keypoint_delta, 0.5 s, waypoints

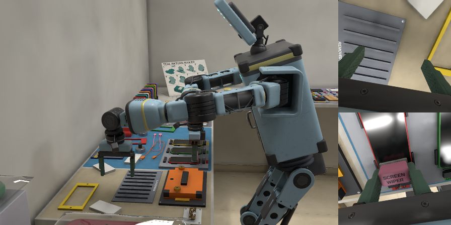R 103 593 1414, 0 100 0, 12 0 99, 45. L -201 550 1159, -1 100 0, -99 -1 11, 101. Base. Camera 1486, -1 27 96, 100 2 0

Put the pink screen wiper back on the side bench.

R504469501503499510500499490 L500500500 B500500500
